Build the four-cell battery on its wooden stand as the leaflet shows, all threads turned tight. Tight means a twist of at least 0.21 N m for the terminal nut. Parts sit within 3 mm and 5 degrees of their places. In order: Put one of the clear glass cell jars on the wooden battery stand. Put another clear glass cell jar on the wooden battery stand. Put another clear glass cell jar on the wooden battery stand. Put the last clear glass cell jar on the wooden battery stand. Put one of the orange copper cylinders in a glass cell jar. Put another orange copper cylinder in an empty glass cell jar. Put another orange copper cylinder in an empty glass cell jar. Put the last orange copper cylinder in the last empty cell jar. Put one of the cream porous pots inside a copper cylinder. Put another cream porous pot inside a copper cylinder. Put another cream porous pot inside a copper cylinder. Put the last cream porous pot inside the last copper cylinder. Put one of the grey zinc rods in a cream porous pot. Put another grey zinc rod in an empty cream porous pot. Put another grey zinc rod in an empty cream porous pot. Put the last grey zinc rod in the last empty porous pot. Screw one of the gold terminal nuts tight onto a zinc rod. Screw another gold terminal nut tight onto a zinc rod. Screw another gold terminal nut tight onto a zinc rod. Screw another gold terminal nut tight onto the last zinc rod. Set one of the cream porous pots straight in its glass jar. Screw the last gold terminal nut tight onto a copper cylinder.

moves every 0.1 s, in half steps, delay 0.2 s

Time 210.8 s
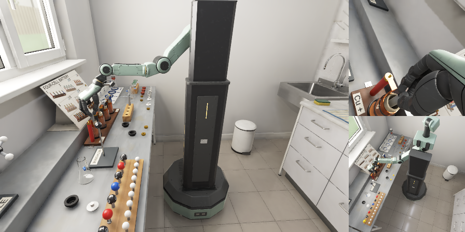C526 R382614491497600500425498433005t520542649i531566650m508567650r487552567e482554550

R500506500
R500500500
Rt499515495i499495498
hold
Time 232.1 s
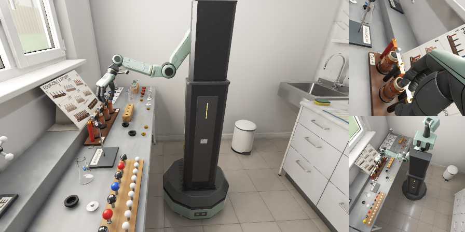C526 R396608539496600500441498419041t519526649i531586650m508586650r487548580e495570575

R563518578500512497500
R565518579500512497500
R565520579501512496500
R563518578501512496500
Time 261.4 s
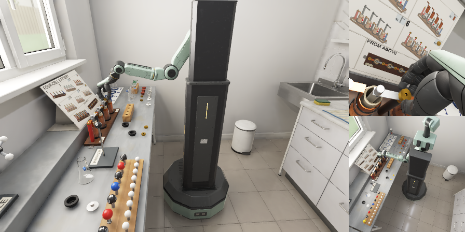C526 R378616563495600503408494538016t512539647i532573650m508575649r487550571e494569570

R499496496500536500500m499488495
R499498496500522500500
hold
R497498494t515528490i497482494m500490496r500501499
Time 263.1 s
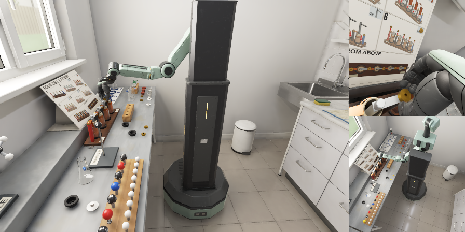C526 R377616562496600504424494564030t518531648i531581650m507580649r487550573e489565565

Rt501501500m500499500r500499503
Rr500500502
hold
R501500499500496500500
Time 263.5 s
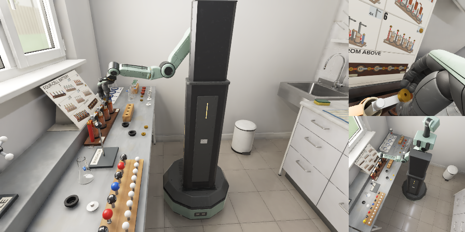C526 R377616562496600504424494564030t519531649i531581650m508581650r487548579e489565565

R501500499500474497500
R503500500500452497500
R503500503500442500500
R501500504499440501500
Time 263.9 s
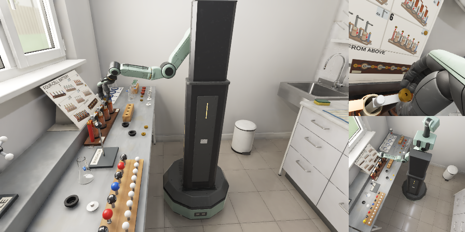C526 R378616562497600503413495549030t519532649i531581650m508581650r487549580e492568568

R500498503499440501500
R500498500499440501500
R500500500499442499500
R500500503499444499500t500501500m500499500
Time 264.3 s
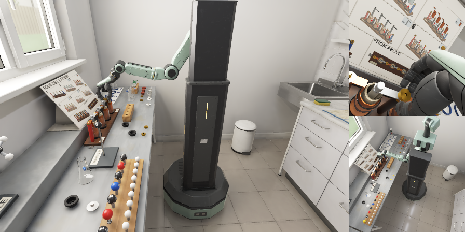C526 R378616562495600501400495505030t519532649i531581650m508581650r487549580e496571575

R500500503499450501500t500504500i500497500m500495500
R500500503499462501500t500504500
R500498500499480499500t500504500i500497500m500495500
Rt500504500i500496500m500501500
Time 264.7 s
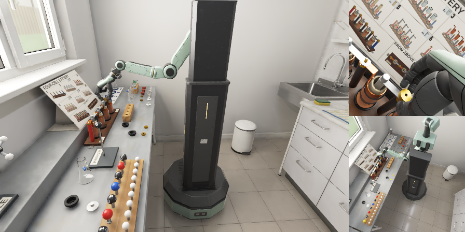C526 R378616563495600500405495469024t519535649i531578650m508578650r487549580e493569579

R501500499500514500500t500499500
R501500499499532501500i500496501
R501500499500542500500t501506499i500499500m500496499
R501500499500546500500t502518496i499494498m500490497r500500497
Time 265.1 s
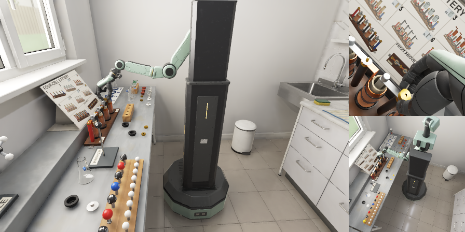C526 R378616563495600499403495477023t519535649i531575650m508579650r487549580e494570579

R500500497500548500500t503527491i498489496m499486495r500500496
R499500499501548501500t503529489i498488495m499484493
R499500501503550500500t503528489i498488495m499482492r500500497
R500498503501552499500i498490496r500500497
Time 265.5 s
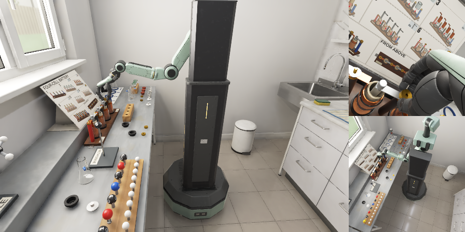C526 R378616562495600501401495513017t519539648i530572649m508578650r487549576e496571574

R499498504500552500500t506528489m499481492r500500497
R500498506500550500500i498491497m499480492r500501497
R500498506500546500500t510528490r500501497
R500498506501540499500
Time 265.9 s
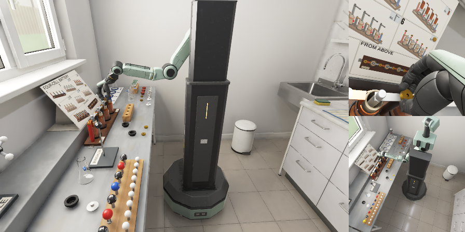C526 R377616561496600502413495549016t514540648i531571648m509579650r487549572e492568568

R501498504501524499500t512528490r500501497
hold
hold
R504498504r500501499
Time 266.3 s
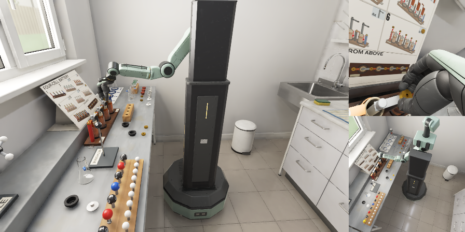C526 R377616562496600504423495564016t520540648i531571649m509579651r487550569e489565565

Rt504523492i498493498m498484494
Rt501509498i499497499m499494498
Rt500499500i500500499m501500500r500499501
Ri500501500m501500500
Rm500500499
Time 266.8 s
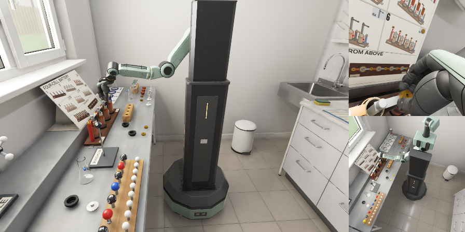C526 R377616561496600504423495564017t520539649i531572649m508579651r487551568e489564565

Rt500500499i500501500m500501500
R503500503500500500500t500498500i500501500m500503500
Rt500494500i500505500m500504500r500499502
Rt499494500i499506500m499502499r500499506
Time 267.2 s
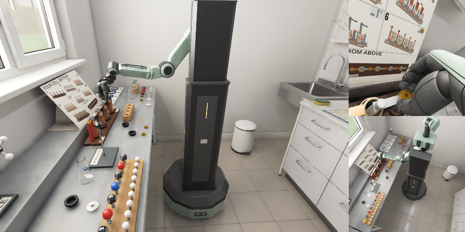C526 R377616562496600504424495564023t520536648i531575649m509581651r487550569e489565565

Rt499496500i499507500m499499499r500499507
Rt500499500i500502500m499497499r500499507
Ri500500501m500498500r500499505
Rt500501500
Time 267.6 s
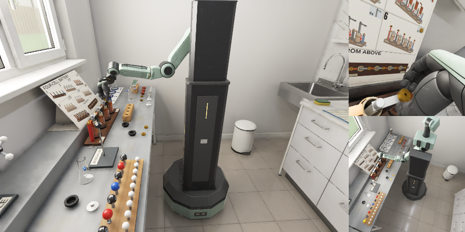C526 R377616562496600504424495564032t520531648i531582649m508582650r487549576e489565565

hold
hold
R503500500500474500500
R501502501500450500500
R504502504499442501500
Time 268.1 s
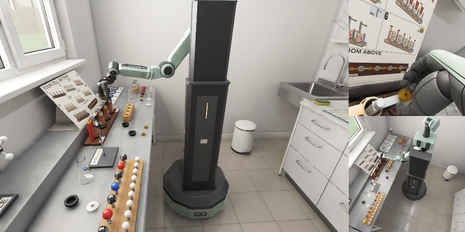C526 R377616562496600504422495562030t520532649i531581650m508581650r487548579e490566566

R501498504499440501500
R501500501500440500500
R500500500499440499500
R500500503497440500500
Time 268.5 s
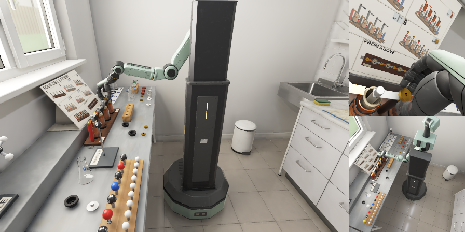C526 R378616562495600502403495522030t520532649i531581650m508581650r487548579e496570573

R500500503499442501500i500498500m500498500
R500500503499452501500t500504500i500494500m500495500
R500498503497464500500i500494500m500494500
R500498500499478499500t500504500i500494500m500494500
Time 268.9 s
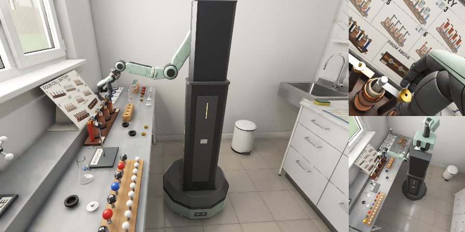C526 R378616563495600500402495479029t520532649i531580650m508580650r487548579e494570579

R500500500500494500500t500504500i500498499m500500499
R501500499500514500500t500503499i500497499m500497498
R504500499500530500500t501515496i499492498m499492497r500501498
R501500499500542500500t502524492i498487496m499487495r500500496
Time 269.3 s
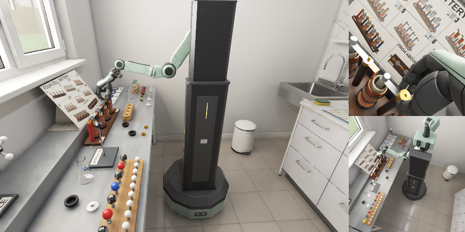C526 R377616563495600499405495468021t520535649i531575650m508577650r487548579e493569579

R501500499500548500500t504528490i497485495m499484494
R501498499500548500500t505525491i498487495m499485494r500500497
R500498500500550500500t507519494i498491497m500487495r500500497
R500498500500552500500t509522493i498490497m500485494r500500497
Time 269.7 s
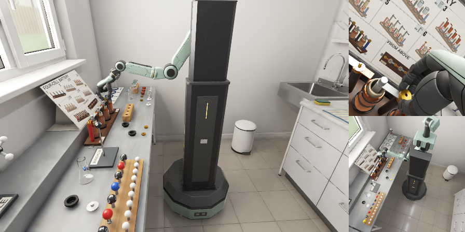C526 R378616562495600500400495499017t515538648i531572650m508577650r487548575e496571575

R501498499503552500500t510526491i497489496m499483493r500501497
R501500501503552500500t506526490m499482492r500501497
R501500504500550500500t507528490i498488496m499479491r500501497
R503500506501546499500t502525491i498490497m499478491r500501497
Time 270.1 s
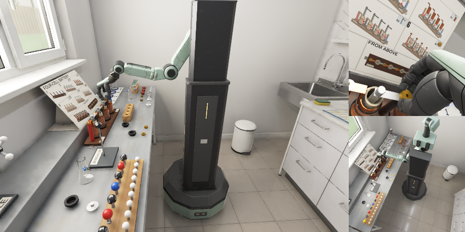C526 R377616561495600502407495537016t518539648i531570649m508578651r487549571e494569569

R504498507501538499500i498492497
R508498509501524499500t495520492i498493497m498476489r500502499
hold
Rt495518492i499492497m499480492r500501499
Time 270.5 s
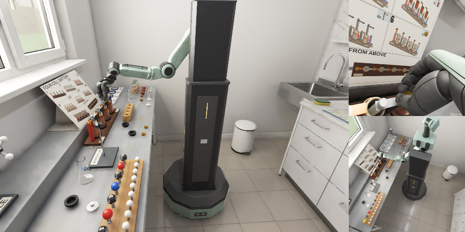C526 R376616561495600503422494563006t527546646i530564648m508578651r487550568e489565565

R514504509
Rt496516493
R513506504t494509496i499497498m498486494r500499502
Rt492495501i500507501m499496497r500497507
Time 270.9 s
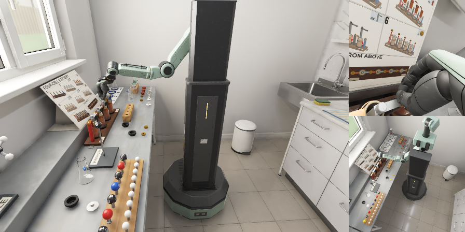C526 R376615561495600503424494564001t529550645i530564648m509575651r487552567e489564565

Rt490483504i500513502m500504499r500498507
Rt489480504i501514502m500505499r500499507
Rt488480503i500509501m500504499r500499507
R503506503t493489501m500502500
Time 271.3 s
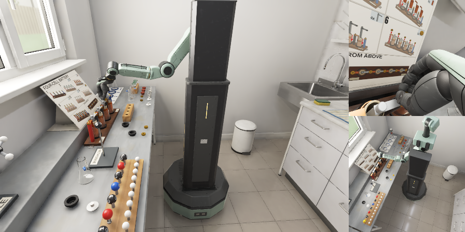C526 R377615562495600503424494565015t526542647i530574649m508579650r487549574e489565565

Rt499498500
Rt502503500m500499500
Rm500499500
hold
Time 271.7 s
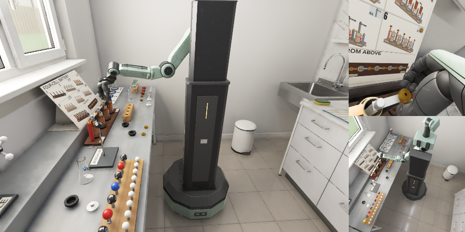C526 R377616562496600504424495565034t517528649i530580650m508582650r487548580e489565565

hold
hold
hold
hold
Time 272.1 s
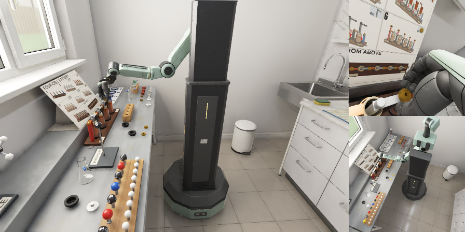C526 R378616562496600504424495565030t519531649i530580650m508581650r487548580e489565565

R501498501499474499500
R504498504499448499500
R504500507500440500500
R501500504500440500500
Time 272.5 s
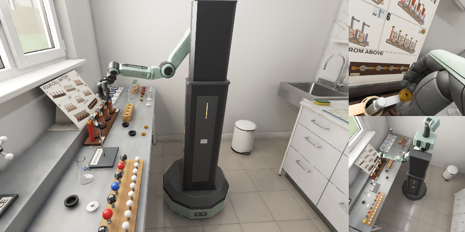C526 R378616562497600503416496554030t519531649i530580650m508581650r487548580e492568568

R499500501499440501500
R500500500499440501500
R501500501499442501500
R500500503497444500500t500501500m500499500
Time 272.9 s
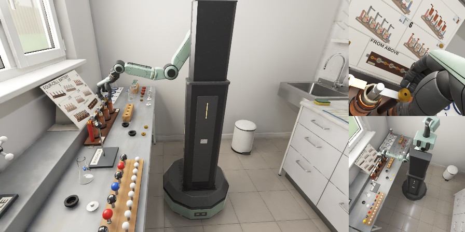C526 R378616563496600501401495511030t519531649i530580650m508581650r487548580e496571575

R500500503499452499500t500505500i500496500m500495500
R500500503500462500500
R500500500500478500500t500505500i500496500m500495500
R500500500499494499500t500504500i500496500m500501500
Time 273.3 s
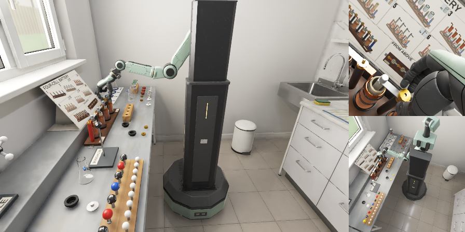C526 R378616563495600499404495472025t519534649i530578650m508578650r487548580e493569580

R501500499497514500500t500504499i500499500m500498499r500500499
R501500499499532501500t502515495i499494498m499492497r500500497
R501500499500542500500t503525491i498489496m499487495r500500496
R500498497500546500500t504528490i498487496m499486494r500500496
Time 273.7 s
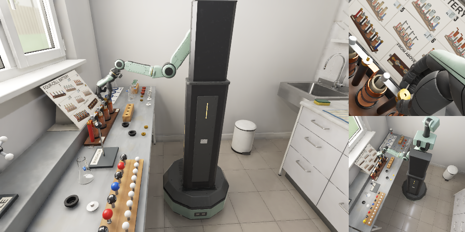C526 R378616563495600499404495473021t519537649i531576650m508577650r487548579e494570579

R500498497501548501500t505526490i498487496m499485494r500500496
R500498500503550500500t508526490i498489496r500500497
R500498500501552499500r500500497
R499498499500552500500t511526491i497488496r500501497
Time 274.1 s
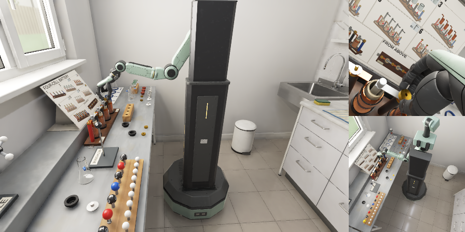C526 R378616562495600500400495508017t514539647i531573649m507577650r487548574e496571574

R499498499500552500500
R499496496500550500500t514526491m500487494r500501497
R499496493501544501500i497485495m500490496
R497496494503538500500
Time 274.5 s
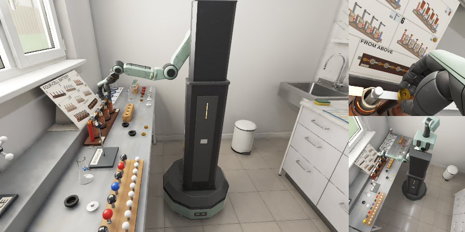C526 R378616563496600502411496545015t513540647i531576650m507573649r487549571e493568569

R497498494500524500500t513526490r500502499
hold
hold
R497498494t512521493i498487496m500492496r500501499
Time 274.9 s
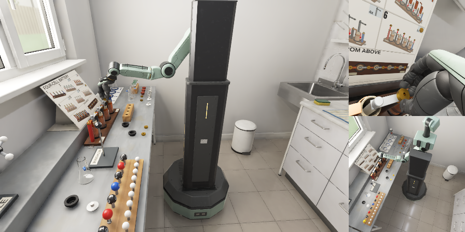C526 R378616563496600503424495565015t514540647i530576650m507573649r487551568e490565566

Rt505508498i499495499m500497499r500500499
Rt500499500i500501500m500501500r500499500
Rr500499501
Rt501500500i500501500
Rt501500500i500501500m500500499
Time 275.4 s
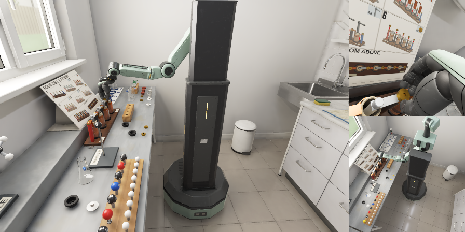C526 R378616563496600503424495565020t513537647i531577650m507575650r487551568e489565566

Rt501498500i500503500m500502500
Rt501496500i500504500m500504500
Ri500502500
Rm500502499
Rt500500499i500499500m500500499
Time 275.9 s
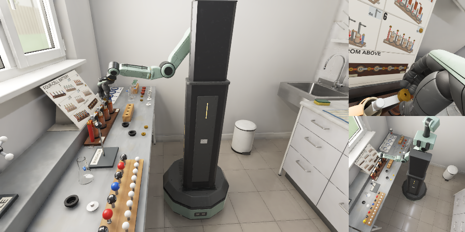C526 R377616562496600503424495564026t514534648i531581650m507578650r487551568e489565565

R501500501t500501500m500499500
hold
Rt500500501
Rt502499501m500501501r500499505
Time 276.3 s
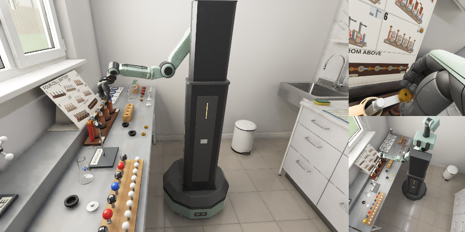C526 R378616562496600503424495564026t514534647i531580650m507579649r487551568e489565566

R500498500m500501500
R501490501t503499500m501501500r500499506
R504480507t503498500i500501500m501502500r500499505
R513466521499504499500t503495500i500504500m501505500r500499505
R521456538499506499500t502493501i500506500m500507501
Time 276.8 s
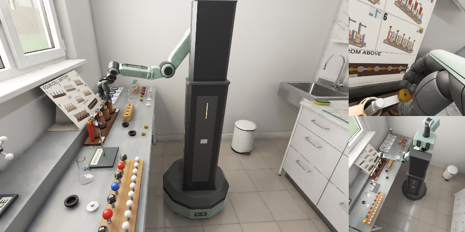C526 R378614563496600503424495564028t517533648i531580650m508580649r487549575e490565566

R532468561500508500500m500505500r500500502
R542490579501512499500
R549506589500514497500r500500501
R549516592499514499500
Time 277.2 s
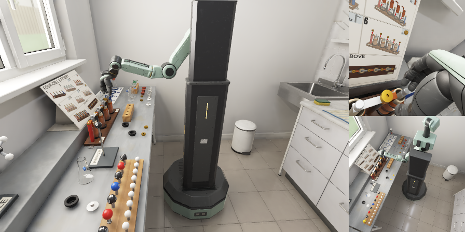C526 R383607573496600503427495568041t519526649i531586650m508586650r487549579e494570571

R549520592499514499500
R549520592499514499500
R551518593500512497500
R549518592500512497500
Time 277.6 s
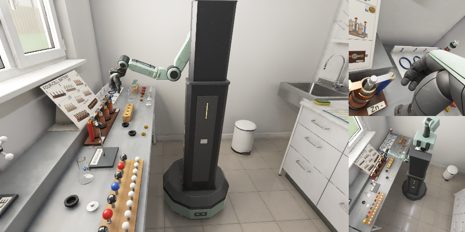C526 R394610593497600502435497576042t519525649i531586650m508587650r487549580e504575579

R549518592500514497500
R549520592500514497500
R548520591499514499500
R548524591499514499500
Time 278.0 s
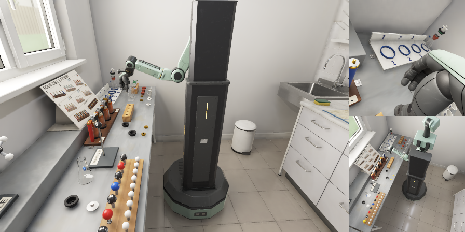C526 R405615614499600501442499582042t519525649i531586650m508587650r487549580e511579585

R546534586500512497500
R545546582501512499500
R542558576501512499500
R539568571501512499500
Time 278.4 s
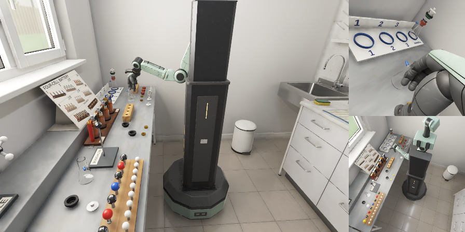C526 R416621634500600499451501587042t519525649i531586650m508587650r487549580e517581590

R532564558501510501500
R527558547501506501500
R518542533501504499500
R511526520501504499500
